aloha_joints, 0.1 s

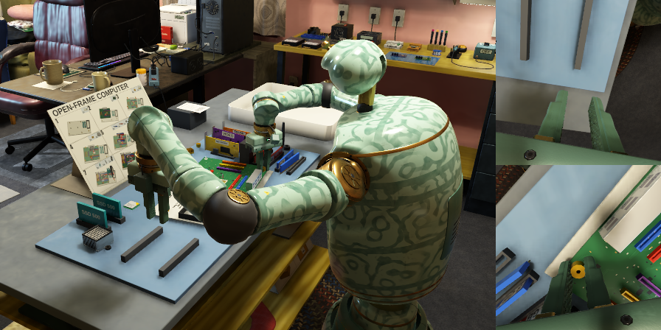R joints 99 41 -84 116 -130 115 65, 458 -153 869, 0 1 -100, 47 88 0, 15. L joints 147 75 -115 107 -121 129 -109, 437 417 1002, -1 0 -100, -100 6 1, 26. Torso joints 197. Base. Camera -182 1174 1595, 42 -80 -44, -88 -47 2
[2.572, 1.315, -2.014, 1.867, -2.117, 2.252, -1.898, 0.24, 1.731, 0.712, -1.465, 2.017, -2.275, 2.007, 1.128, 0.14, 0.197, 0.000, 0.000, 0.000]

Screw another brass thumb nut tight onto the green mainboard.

[2.572, 1.317, -2.014, 1.868, -2.118, 2.252, -1.899, 0.24, 1.673, 0.704, -1.394, 2.022, -2.345, 2.080, 1.563, 0.10, 0.197, 0.000, 0.000, 0.000]
